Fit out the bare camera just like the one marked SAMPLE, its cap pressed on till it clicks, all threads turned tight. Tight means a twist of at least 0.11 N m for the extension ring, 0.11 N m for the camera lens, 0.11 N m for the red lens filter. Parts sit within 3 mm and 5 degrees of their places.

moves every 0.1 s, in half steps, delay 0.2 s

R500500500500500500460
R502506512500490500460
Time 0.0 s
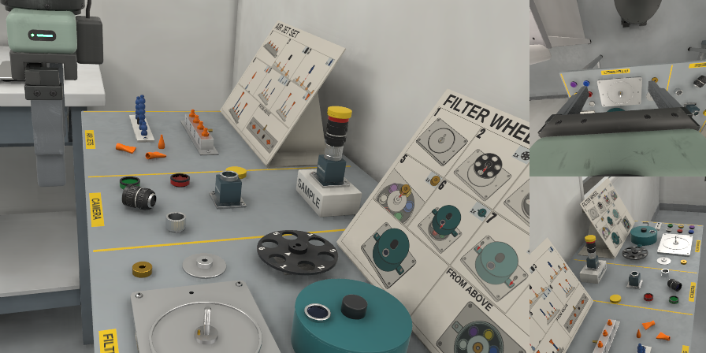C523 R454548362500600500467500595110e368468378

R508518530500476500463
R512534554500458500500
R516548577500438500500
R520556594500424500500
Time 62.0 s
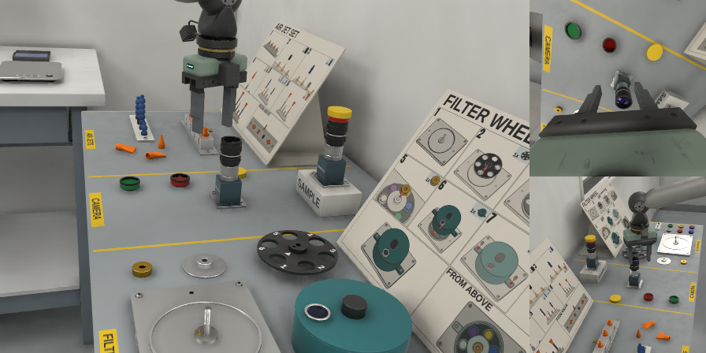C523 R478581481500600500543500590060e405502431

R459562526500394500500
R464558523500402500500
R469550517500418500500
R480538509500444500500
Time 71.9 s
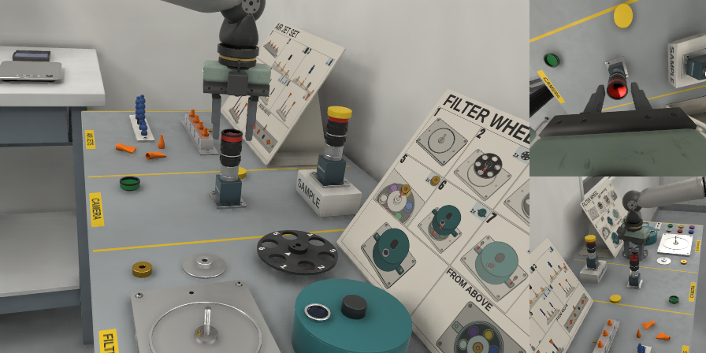C523 R491578473500600500595500532047e412508430

R500500500500394502500
R500500500500392500500
R500500500500392500500
R500500500500392500500
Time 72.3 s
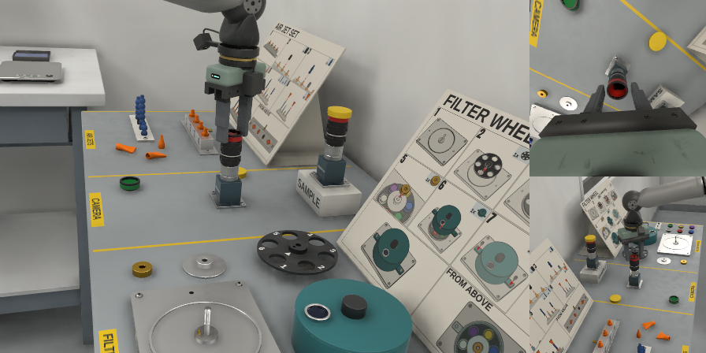C523 R491578473500600500540500592047e414508427

R500500500500392500500
R498500498500392500500
R500502500500394502500
R500500500500394500500
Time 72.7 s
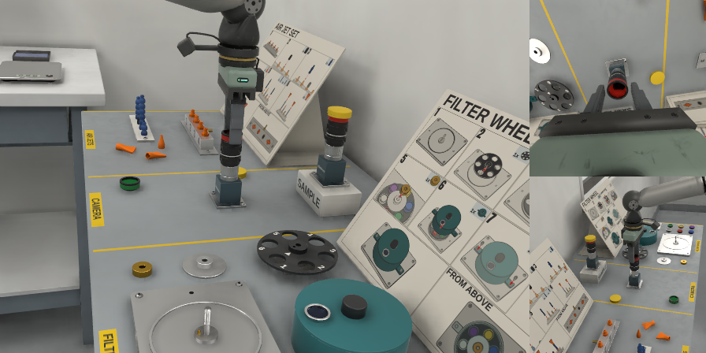C523 R490578473500600500449500586047e416507423

R500500500500392500500
R500498500500392500500
R500502500500392500500
R500500500500392500500
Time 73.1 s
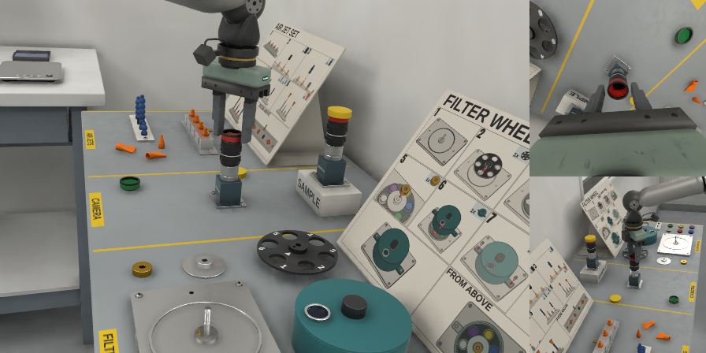C523 R490578473500600500405500530047e418508420

R500498500500392500500
R500500500500392500500
R500500500500392500500
R500500502500392500500
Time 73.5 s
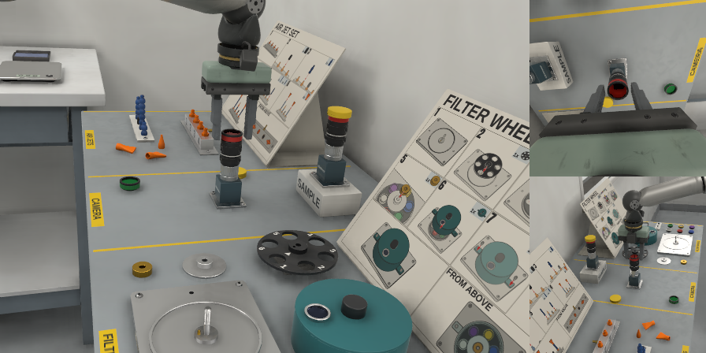C523 R490578473500600500414500449047e421509416

R500502500500394500500
R498500500500394500500
R500500500500392500500
R500500500500394500500
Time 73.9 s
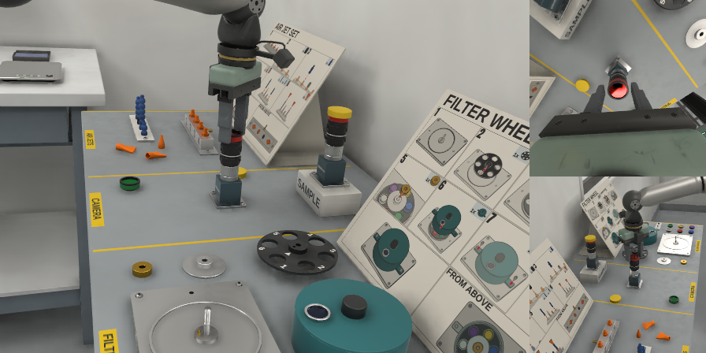C523 R490578473500600500479500402047e423510413

R500500500500408500500
R500500500500426500500
R500500500500458500500
hold
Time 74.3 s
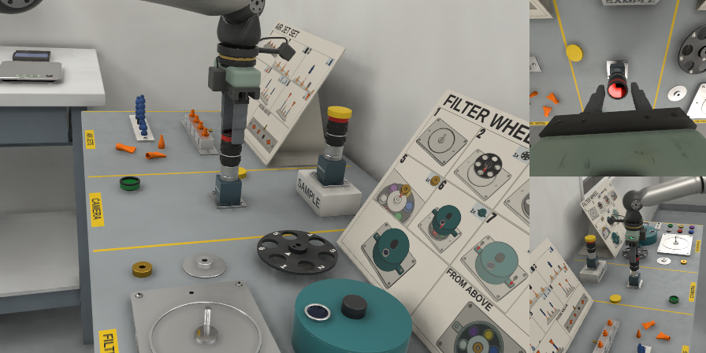C523 R490577473500600500552500415047e425512411

hold
R500500500500500502460
R500500500500500502460
R500502500500502500463
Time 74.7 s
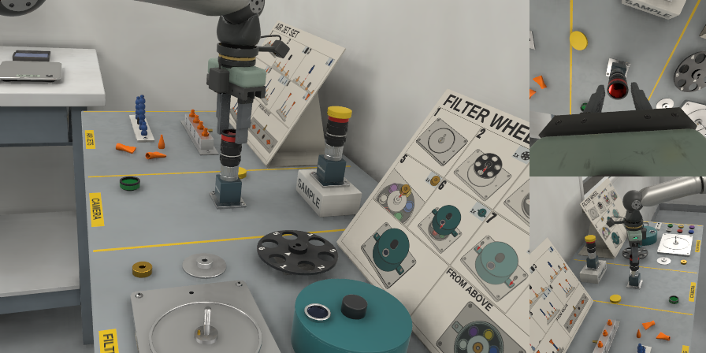C523 R490577473500600500562500421045e425512411

hold
R500502500500504500500
R500502500500530500500
R500502500500562500500
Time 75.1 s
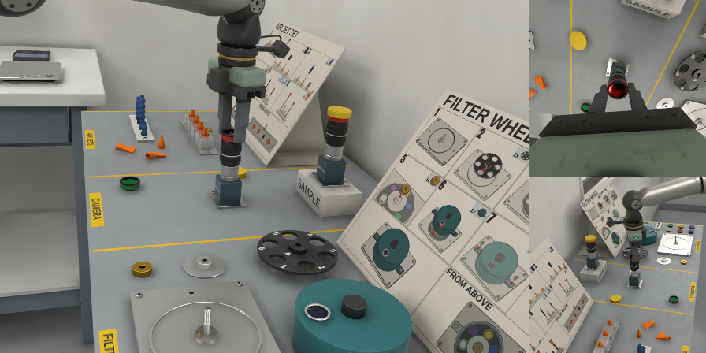C523 R490577473500600500561500421037e425512411

R500502500500586500500
R500502500500600500500
R500502500500606500500
R500502500500608500500
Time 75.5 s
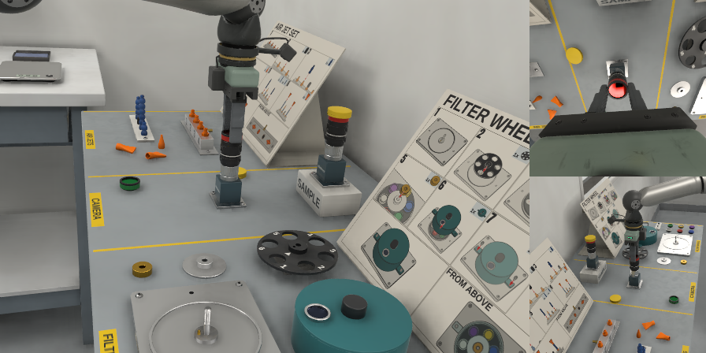C523 R490577473500600500513500401037e423511413

R500502500500608500500
R500502500500608500500
R500502500500608500500
R500502500500608500500
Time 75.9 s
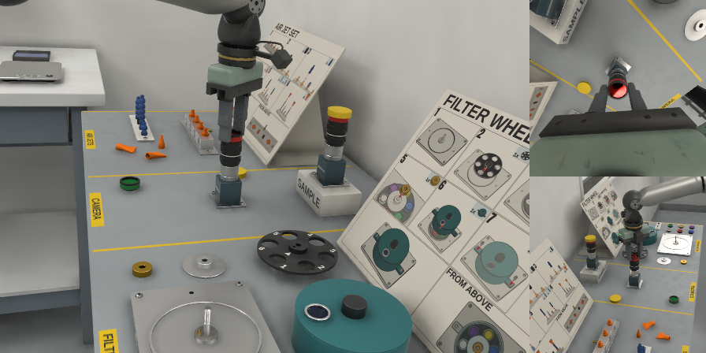C523 R490577473500600500435500424037e421509416

R500502500498608500500
R500502500498608500500
R500502498500608500500
R500502498500608500500
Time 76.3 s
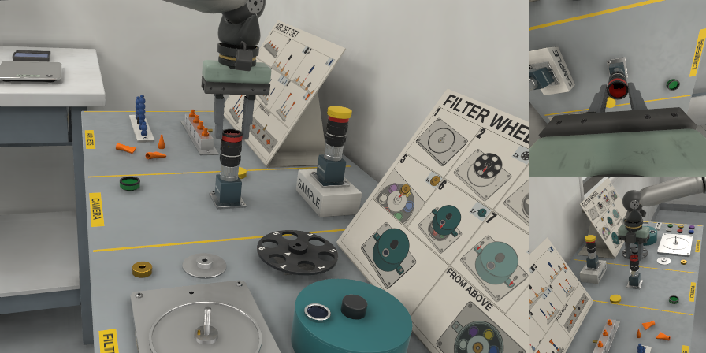C523 R490578473500600500400500497037e418508420

R500502500498608500500
R500502500498608500500
R500502500500606500500
R500502500500606500500
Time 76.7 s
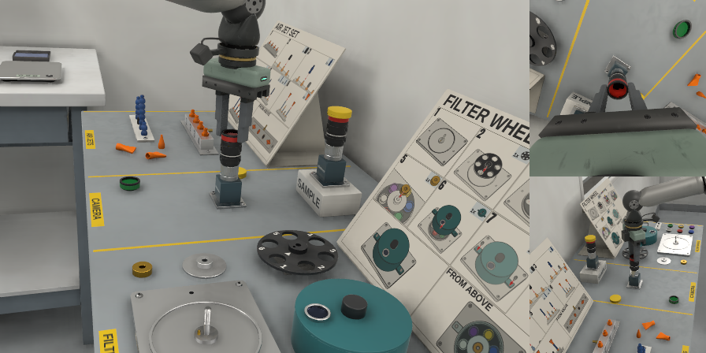C523 R490578473500600500431500572037e416508423

R500502500500608500500
R500502500500608500500
R500502500500608500500
R500502500500608502500
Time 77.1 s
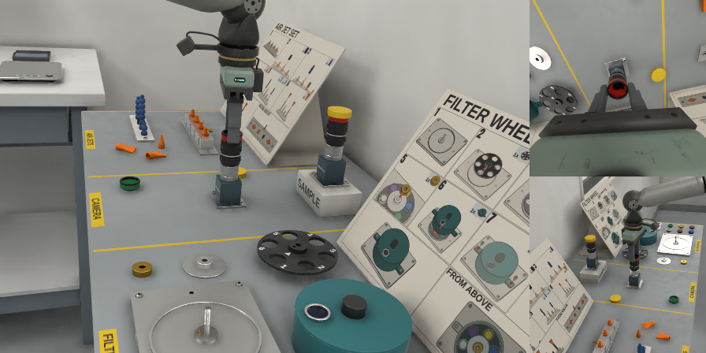C523 R490578473500600500507500600037e414508426

R500502500500608502500
R500502500500608500500
R500502500500608500500
R500502500500608500500
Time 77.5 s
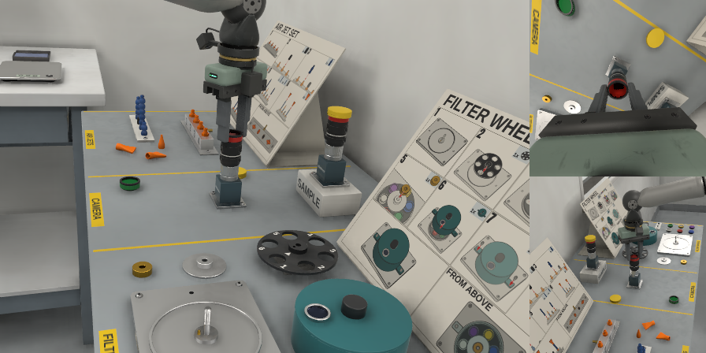C523 R490578473500600500579500562037e412508430

R500502500498608500500
R500502500500608500500
R500502500500608500500
R500502500500604500500
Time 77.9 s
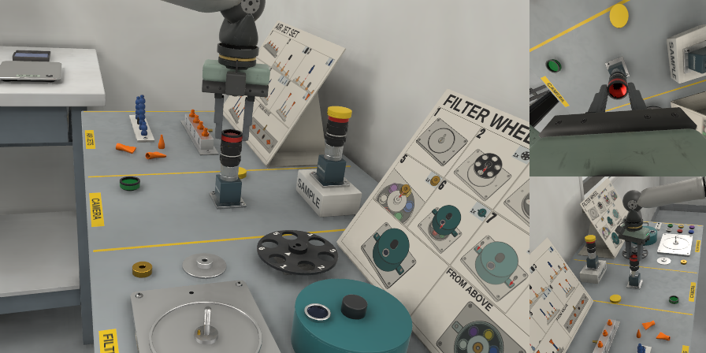C523 R490578473500600500596500473037e410509433

R500502500500592500500
R500502500500574500500
R500502500500542500500
hold
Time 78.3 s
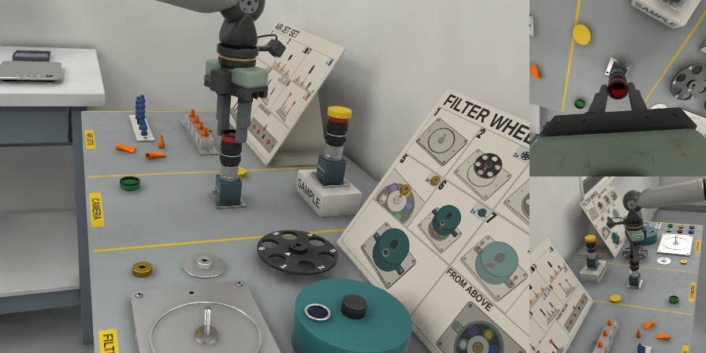C523 R490578473500600500561500421037e408510436

hold
R500502500500500500511
hold
hold
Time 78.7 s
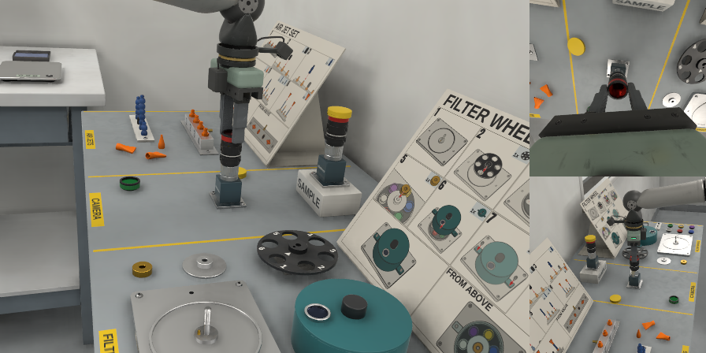C523 R490578473500600500551500414037e408510437

hold
R500498500500494500500
R500498500500468500500
R500500500500440500500
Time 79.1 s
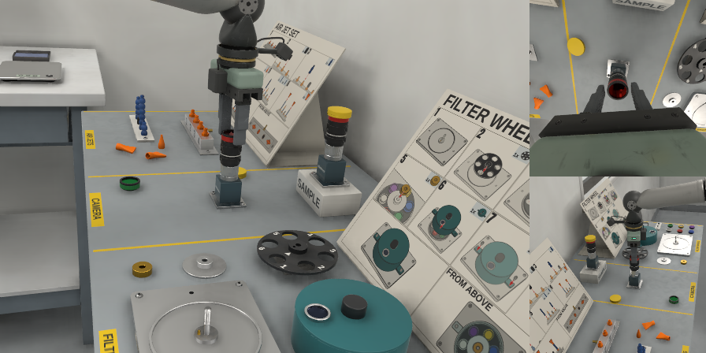C523 R490578473500600500551500414048e408510436

R500500498500416500500
R500500500500398500500
R500500500500392500500
R502500500500392500500
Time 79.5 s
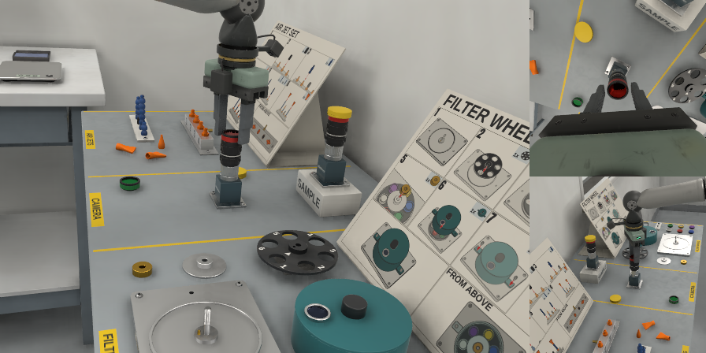C523 R490578473500600500592500460048e409509434

R500500500500392500500
R500500500500392500500
R500500500500392500500
R500500500500392500500
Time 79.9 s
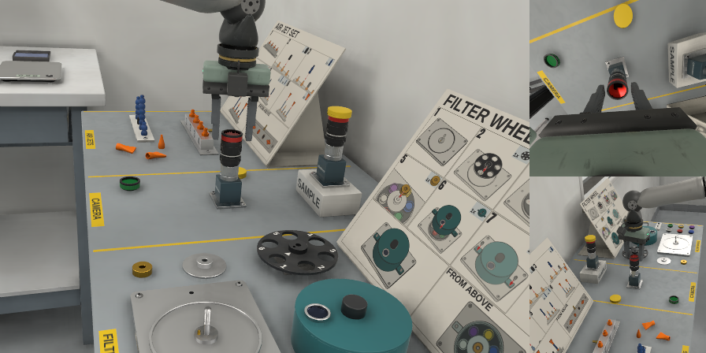C523 R490578473500600500591500542048e411508430

R500500500500394502500
R500500500500394502500
R500500500500392500500
R500498500500392500500
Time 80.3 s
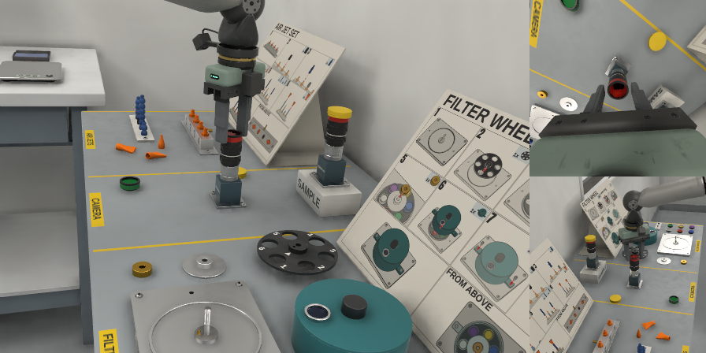C523 R490578473500600500540500592048e414508427

R500500500500392500500
R500502500500392500500
R498500502500392500500
R500500500500392500500
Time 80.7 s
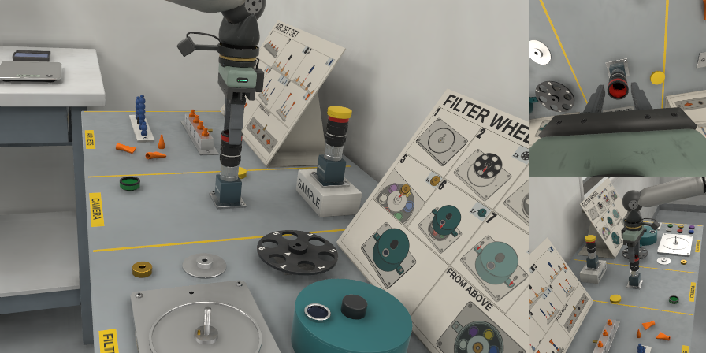C523 R490578473500600500449500586048e416508423

R500500500500392500500
R500500500500392500500
R500500500500392500500
R500500500500392500500
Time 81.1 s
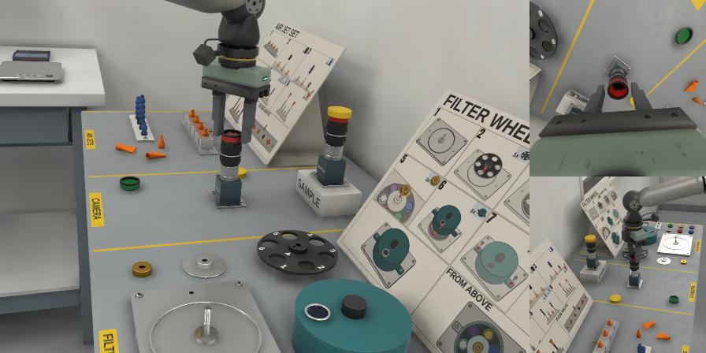C523 R490578473500600500405500530048e418508420

R500500500500392500500
R500500500500392500500
R500500500500394500500
R500500500500394500500
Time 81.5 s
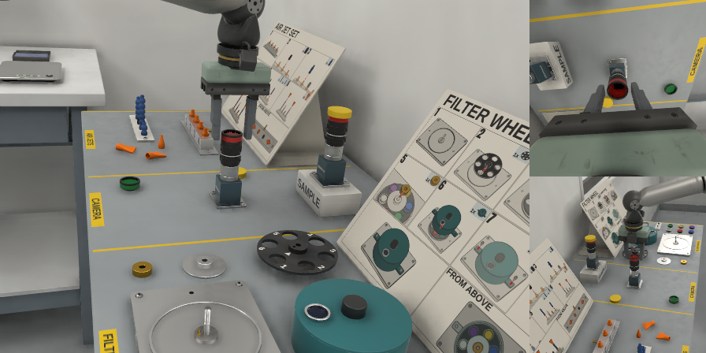C523 R490578473500600500420500441048e421509416

R500500500500392500500
R500500500500392500500
R500502500500392500500
R500500500500394500500
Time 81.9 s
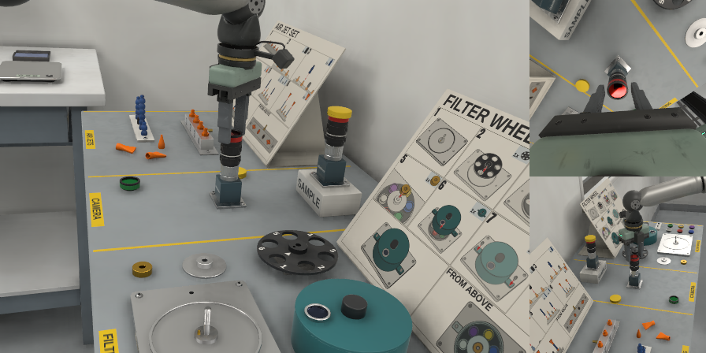C523 R490578473500600500479500402048e423510413

R500500500500408500500
R500500502500428500500
R500500500500458500500
hold
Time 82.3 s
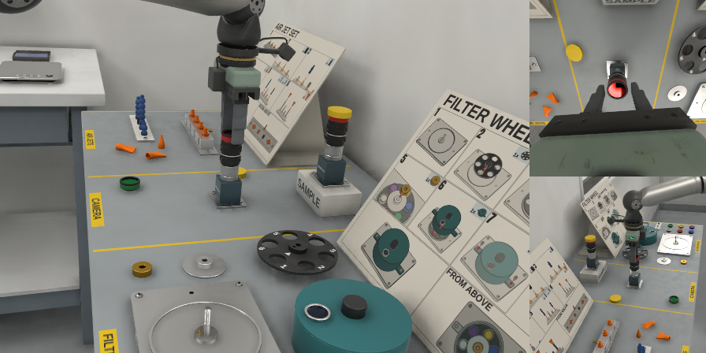C523 R490578473500600500551500414048e425512411

R500500500
hold
R500500500500500500460
R500500500500500500460
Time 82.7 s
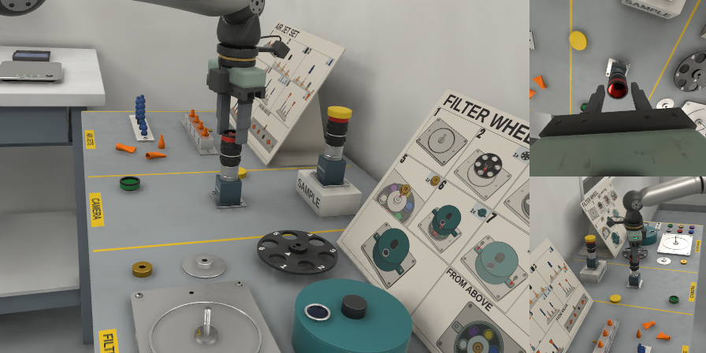C523 R490578473500600500561500421048e425512411

R500500500500500500461
hold
R500500500500504500500
R500500500500526500500
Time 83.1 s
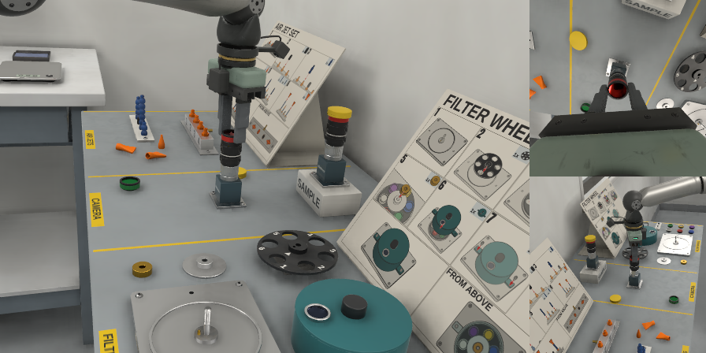C523 R490578473500600500561500421037e425512411

R500500500500552500500
R500500500500580500500
R500500500500600500500
R500500500500606500500
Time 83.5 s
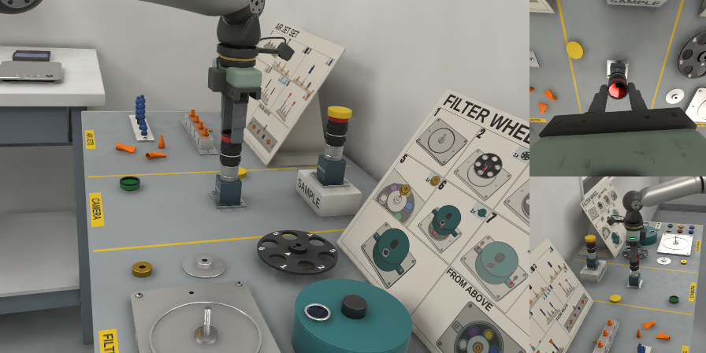C523 R490578473500600500527500404037e424511412

R500500500500608500500
R500500500500608500500
R500500500500608500500
R500500500500608500500
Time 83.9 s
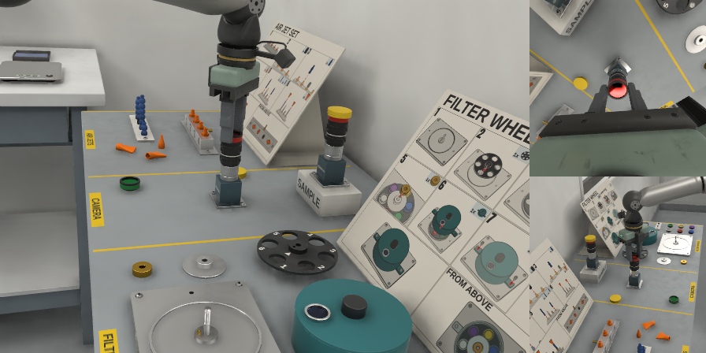C523 R490578473500600500447500415037e422510415

R500500500500608500500
R500500500500608500500
R500500500500608500500
R500500500500606500500
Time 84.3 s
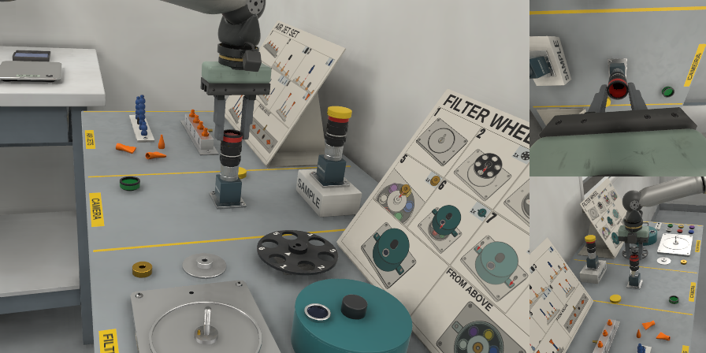C523 R490578473500600500402500482037e419509418

R500500500500606500500
R500500500498608500500
R500500500498608500500
R500500498500608500500
